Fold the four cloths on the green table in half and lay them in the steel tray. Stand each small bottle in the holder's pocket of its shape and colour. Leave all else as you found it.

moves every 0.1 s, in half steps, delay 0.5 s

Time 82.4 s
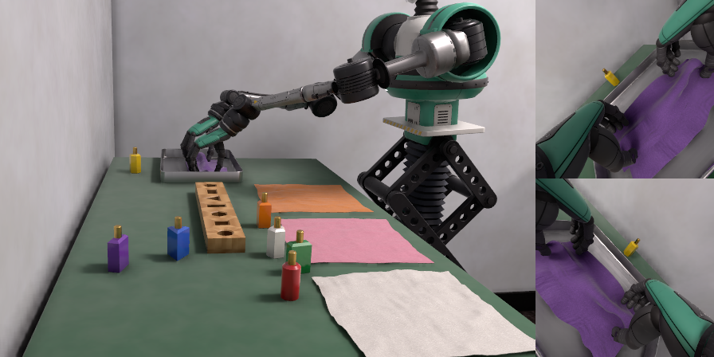C514 R451589658499600496412497452042t515518625i521576625m504575625r488576622l473578610e550542703 L462589615497600503600503498042t515482624i521425625m504425625r488424622l472422610e556517567

Rt500506500i500495500m500495500r500495500l500496500 Lt500496500i500505500m500505500r500505500l500504500
Rt500505500m500495500r500495500 Lt500497500i500505500m500505500r500505500l500504500
Rt499505500i500495500m500495500r500495500l500496500 Lt500497500i500505500m500505500r500505500l500504500
Rt499505500i500495500m500495500r500495500l500495500 Lt500497500i500505500m500505500r500505500l500505500
Rt500505500i500495500m500495500r500495500 Lt500497500i500505500m500505500r500505500l500505500
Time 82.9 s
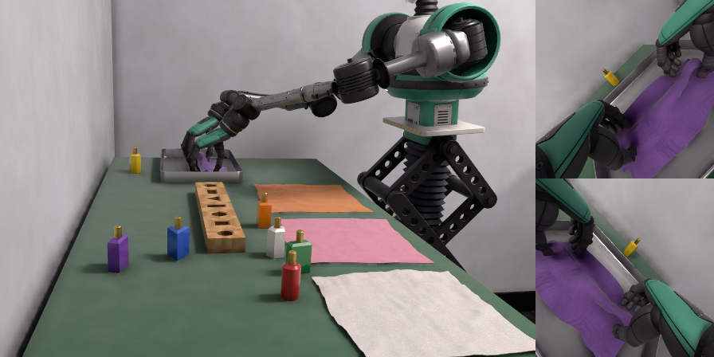C514 R451588658499600496412497452032t515524625i521571625m504571625r488572622l473575609e550542703 L462589615497600503600503498034t515478624i521429625m504429625r488429622l473426610e556517567

Rt500506500i500495500m500495500r500495500l500495500 Lt500496500i500505500m500505500r500505500l500506500
Rt500506500i500495500m500494500r500495500l500495500 Lt500496500i500505500m500505500r500505500l500506500
Rt500506500i500495500m500494500r500495500l500494500 Lt500496500i500505500m500505500r500505500l500506500
Rt500506500i500495500m500494500r500495500l500494500 Lt500496500i500505500m500505500r500505500l500506500
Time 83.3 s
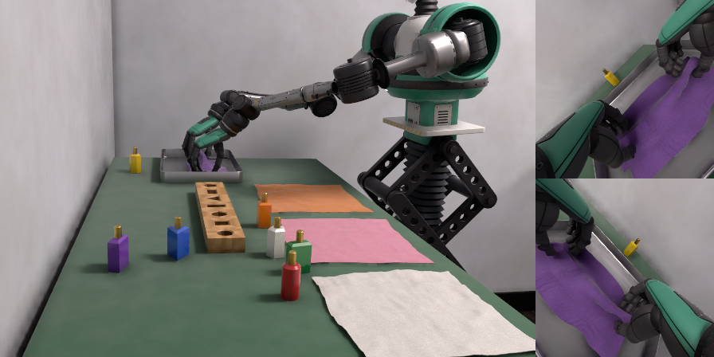C514 R451588658499600496412497452021t515530625i521566625m504565625r488566622l473571610e550542703 L462589615497600503600503498024t515474624i521435625m504435625r488434622l472431610e556517567

Rt500506500i500495500m500494500r500495500l500494500 Lt499496500i500505500m500505500r500505500l500506500
Rt500507500i500495500m500494500r500495500l500494500 Lt499496500i500506500m500505500r500505500l500506500
Rt500507499i500494500m500494500r500495500l500494500 Lt500496500i500506500m500505500r500505500l500506500
Rt500506499i500492499m501493499r500495500l500494500 Lt500495500i500506499m500505500r500506500l500506499
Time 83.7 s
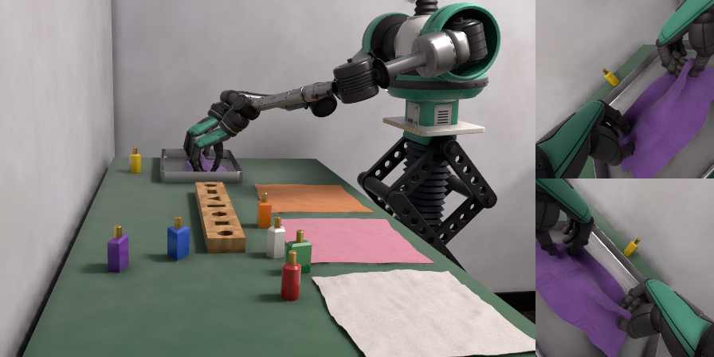C514 R451589658499600496412497452006t515537625i521559625m504558626r488559622l472563610e550542703 L462589615497600503600503498012t516469624i521442625m504442625r488442622l472439610e556517567

Rt500504498i500490497r500495500l500494500 Lt500495500i500505498m500505500r500505500
Rt501516495m501495497r500496500l500495499 Lt500494500
Rt503532488i498484494m501491495 Lt500493500
Rt505545478i497478490m501488493 Lt501490497i500505498m500504498
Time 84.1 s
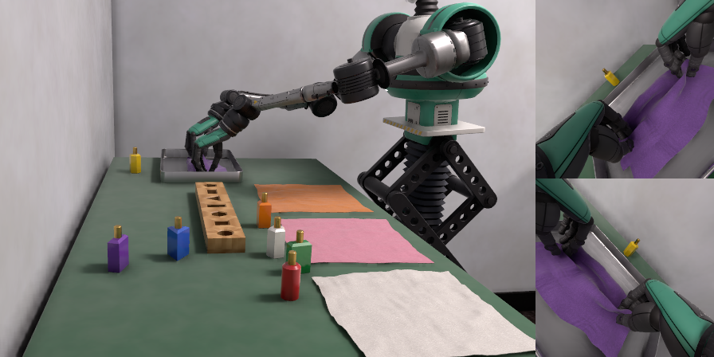C514 R450588658498600496412497452000t515540626i521556626m503553627r488553622l472556610e550541703 L462589615497600503600503498003t515465624i521447626m504447626r488447622l472446610e556517567

Rt506547475i497474487m501486492 Lt503475489i499514494m501508495
Lt505463480i497522490m501512493
Lt506460478i496523489m502513493
Ri496475488 Li495521489
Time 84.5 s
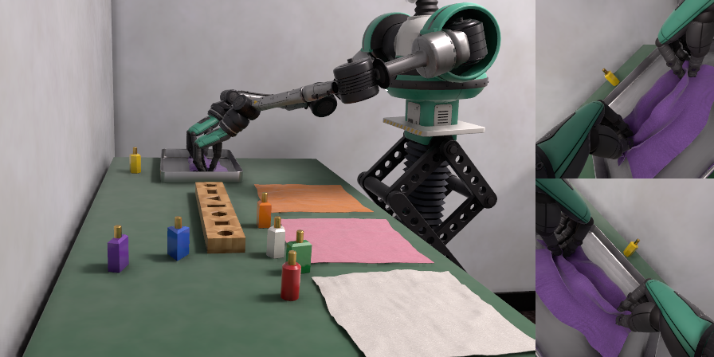C514 R450588658498600496412497452000t515539626i522554627m504551627r488548622l472549609e550541703 L462589615497600503600503498000t515463625i521449625m504451626r488452622l472450609e556517567

Lt506461478i496522489
Li497523488
Rt506544476i496475488 Lt507461478i497523488
hold
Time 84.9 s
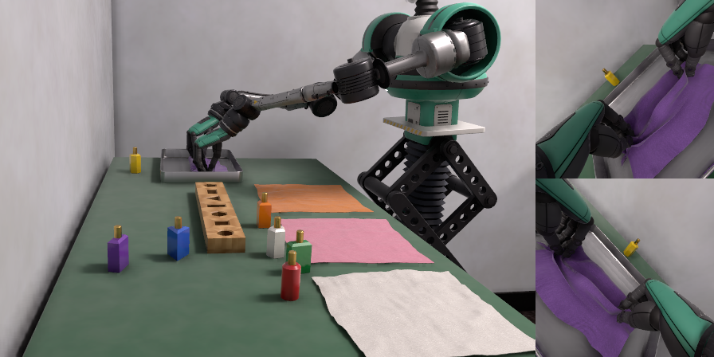C514 R451588658499600496412497452000t515542626i522554627m504551627r488547622l472549609e550542703 L462589615497600503600503498000t515460625i523451625m506451626r488453622l472450609e556517567

hold
hold
hold
hold
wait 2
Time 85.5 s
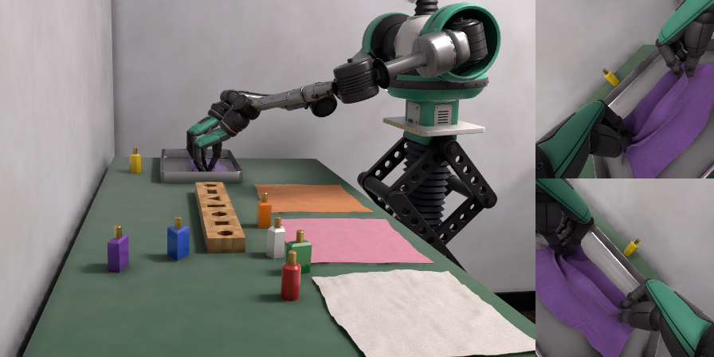C514 R451588658499600496412497452000t515543626i522555627m504551627r488547622l472549609e550542703 L462589615497600503600503498000t514460624i521451625m502452626r488453622l472450609e556517567

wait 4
R500498500 L500496500
R501494502 L500492500
R501488502 L500488500
R500484500 L500486500
R499482498 L500482500
R499480498 L502480499
R500480500 L502480499
R500478500 L500480500
R500478500 L500480500
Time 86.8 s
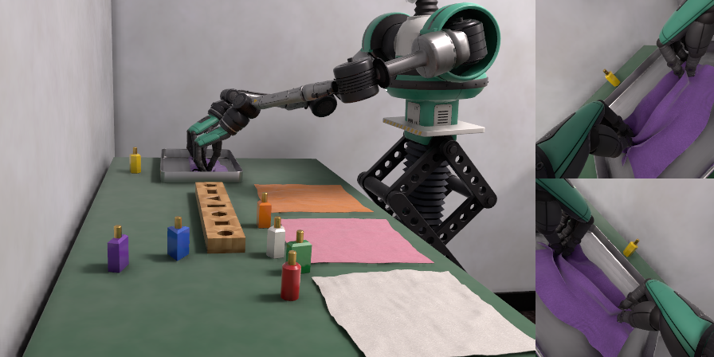C514 R451587658499600496412497452000t515543625i522555627m504551627r488547622l472549609e550541704 L462588615498600503600503498000t514460624i521451625m502452626r488453622l472450609e556517567

R500480500 L500480500e496484495
R502484499 L500482500
R500486500 L500486500
hold
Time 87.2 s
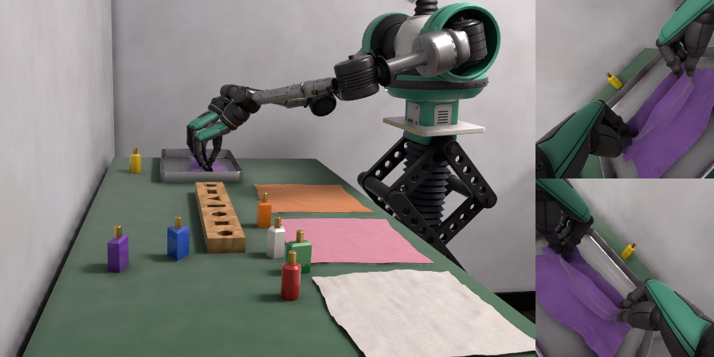C514 R451583658499600496412497452000t515543625i522555627m504551627r488547622l472549609e550541704 L462584614497600503600503498000t514460624i521451625m502452626r488453622l472450609e556515565

hold
hold
R502490499 L500488500
R502478501499500502500 L500476500499500502500
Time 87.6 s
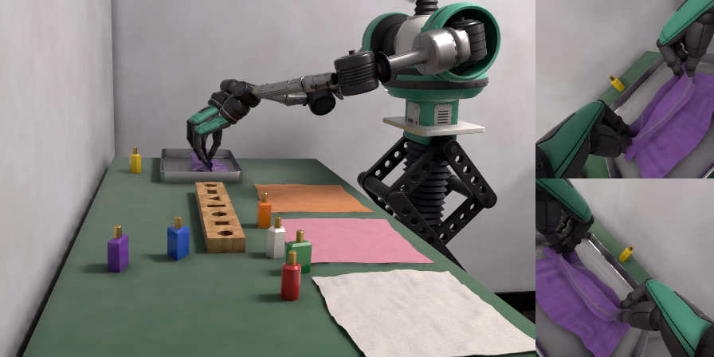C514 R451579658499600496412497452000t515543625i522555627m504551627r488547622l472549609e549540705 L462580614497600503600503498000t514460624i521451625m502452626r488453622l472450609e555512564

R501464502499500504500 L499464498500500506500
R502458501498500507500 L499458498498500507500
R502454499498502507500 L499452498498502507500
R502456501500502506500 L498452499498502507500
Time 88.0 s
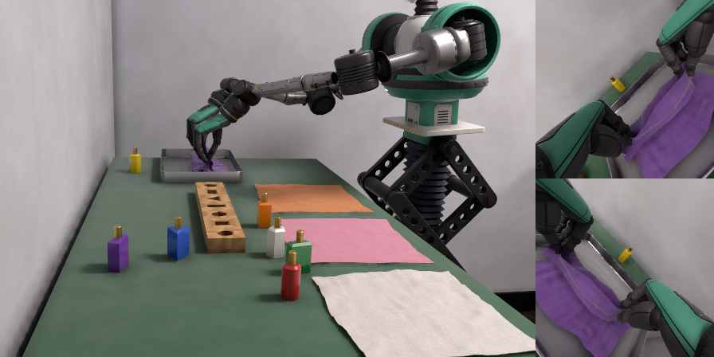C514 R451579658499600496412497452000t515543625i522555627m504551627r488547622l472549609e549540705 L462579614498600503600502498000t514460624i521451625m502452626r488453622l472450609e555512563

R501454502500502506500 L497452497498502507500
R501454502498502507500 L499454498500502506500
R502454501498500507500 L499452498500500506500e500478485
R504454501498500507500 L501452498498500507500e500474485
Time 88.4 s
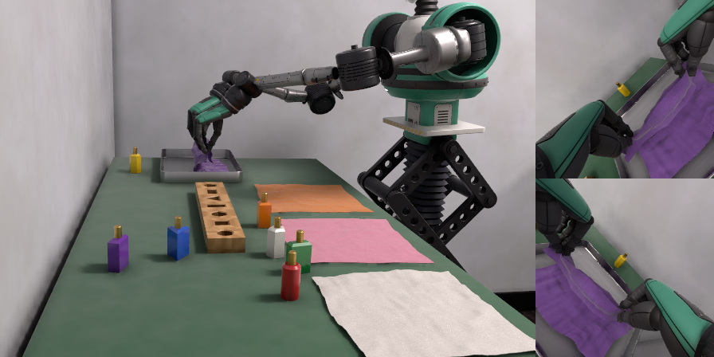C514 R451571658495600495412493453000t515543625i522555627m504551627r488547622l472549609e549540707 L462571614494600502600507497000t514460624i521451625m502452626r488453622l472450609e555510561

R509454502499502504500 L506454498e502476485
R511454503499504502500 L510456499499500502500
R514454504499506502500 L513454501501498502500
R516456504 L515456502501498502500
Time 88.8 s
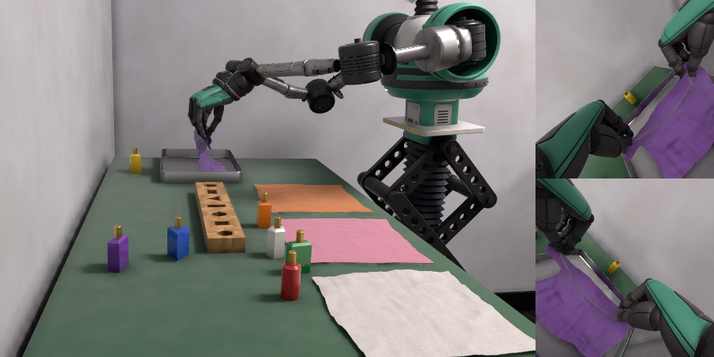C514 R451561659490599494412488454000t515543625i522555627m504551627r488547622l472549609e549539709 L461561614488599501599512496000t514460624i521451625m502452626r488453622l472450609e556506557

R520456503500504500500 L516456499501498502500
R520456503499504502500 L516456499
R520458503499504502500 L517458501501500502500
R520460505500504500500 L519458501
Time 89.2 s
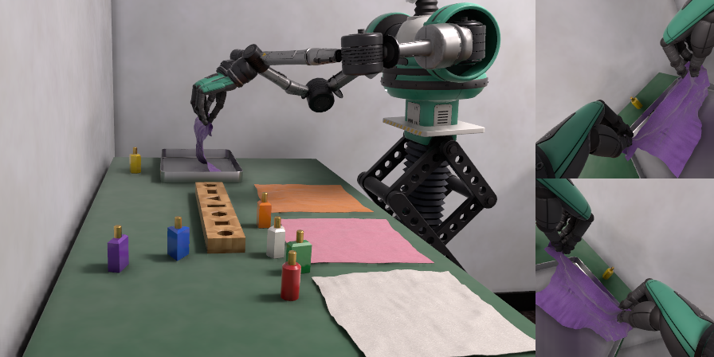C514 R452551659486599493412485456000t515543625i522555627m504551627r488547622l472549609e549538710 L462551614485599500599515496000t514460624i522451625m502452626r488453622l472450609e556501554

R524464505500504500500 L523464502499498502500e506478486
R531472506500504500500 L528474504500498500500
R535482507501502498500 L535482505
R540490507501500496500 L540488507501500496500
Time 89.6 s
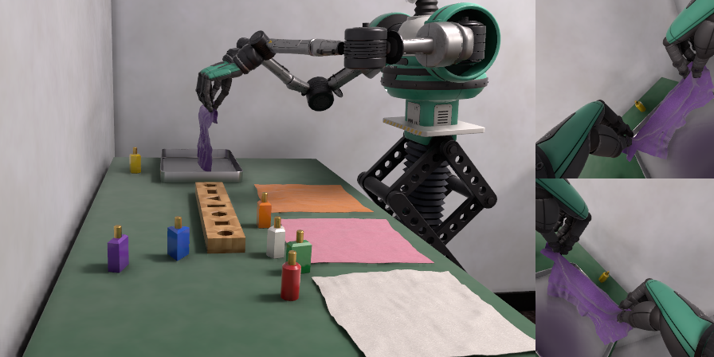C514 R456542659484599493410483459000t515543625i522555627m504551627r488547622l472549609e549537712 L466542614484599501599516497000t513460624i522451625m502452626r488453622l472450609e557498551

R544494508501500496500 L543494506
R546498510501500496500 L546498508501500496500
R546498510501500496500 L546498510501500496500
R547498512501500496500 L546496508501500496500e507492488
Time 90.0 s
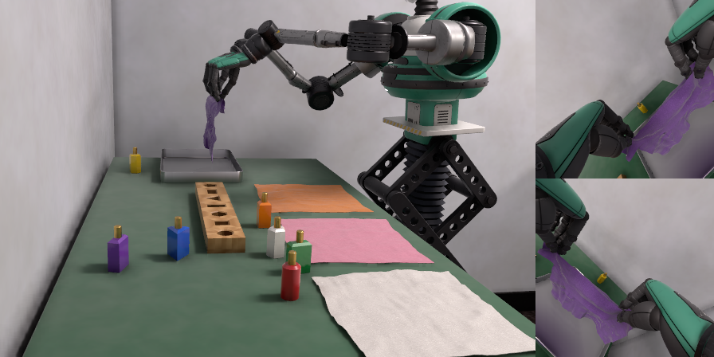C514 R462535660484598493409483462000t515543625i522555627m504551627r488547622l472549609e550537714 L471535615483598501598517498000t513460624i522451625m502452626r488453622l472450609e558494548

R546498510501498496500 L546496508501500496500
R546498510501498496500 L544498508500502494500
R538498508501500496500 L537498506
R526500505501500496500 L526498505
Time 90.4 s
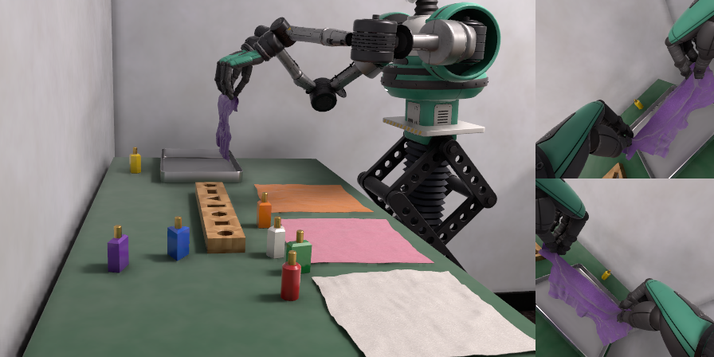C514 R471534662487599494409485462000t515543625i522555627m504551627r488547622l472549609e553538718 L480534617485599501599515498000t513460624i522452625m502452626r488453622l472450609e560494545

R513500502 L513500502
hold
hold
hold
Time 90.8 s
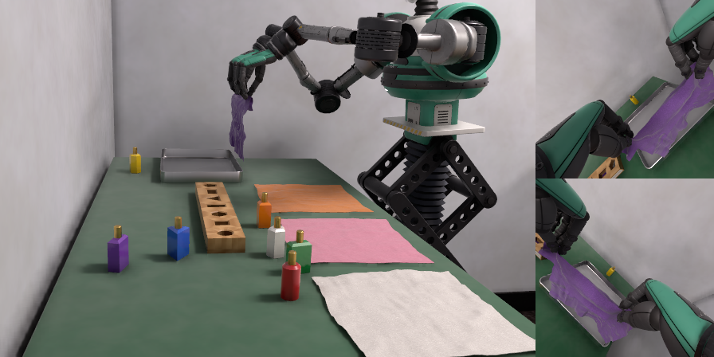C514 R481533664489599494409487461000t515543625i522555627m504551627r488547622l472549609e557540722 L490533618488599502599512498000t513460624i522452625m502452626r488453622l472450609e561493542

hold
hold
hold
hold
